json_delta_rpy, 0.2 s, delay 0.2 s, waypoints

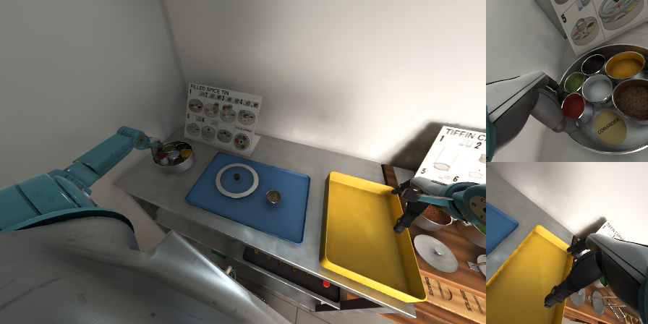R 488 -179 224, 0 0 -100, 100 0 0, 96, tips 15 -12 123, 21 106 124, 4 106 125. L 369 701 45, 0 0 -100, -72 -69 0, 35, tips 14 -12 124, 15 -78 126, 6 -45 63. Base. Head 33 46. Camera 108 44 602, 58 38 -72, 54 -84 0

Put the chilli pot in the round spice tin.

{"right": {"position": {"x": 0.6, "y": -0.1, "z": -0.1}}, "left": {"position": {"x": -0.2, "y": -0.1, "z": -0.7}, "rotation": {"roll": -0.3, "pitch": -0.2, "yaw": -0.1}, "grip": 0.43, "thumb": {"thumb_x": 0.1, "thumb_y": 5.2, "thumb_z": 0.0}, "index": {"index_x": -0.2, "index_y": -4.3, "index_z": -0.1}, "middle": {"middle_x": 0.0, "middle_y": -0.1, "middle_z": 0.0}}, "base": {"forward": -0.6, "left": 0.5, "turn_left": 0.0}, "head": {"pan": -0.3, "tilt": 0.2}}
